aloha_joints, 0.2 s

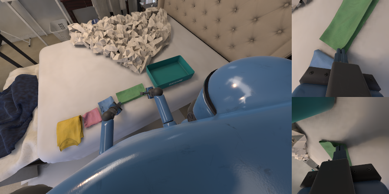R joints 10 -10 108 13 -64 84, 501 -241 33, 59 11 -80, -81 13 -58, 2. L joints -21 -7 101 12 -48 -60, 507 17 31, 61 -40 -69, -79 -35 -50, 2. Torso joints 585. Base. Camera 88 -29 809, 42 -22 -88, -45 -89 0
[-0.362, -0.125, 1.759, 0.209, -0.840, -1.054, 0.02, 0.171, -0.173, 1.893, 0.234, -1.118, 1.462, 0.02, 0.585, 0.000, 0.000, 0.000]

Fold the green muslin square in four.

[-0.363, -0.134, 1.753, 0.213, -0.823, -1.060, 0.05, 0.177, -0.184, 1.887, 0.241, -1.096, 1.452, 0.00, 0.585, 0.000, 0.000, 0.000]
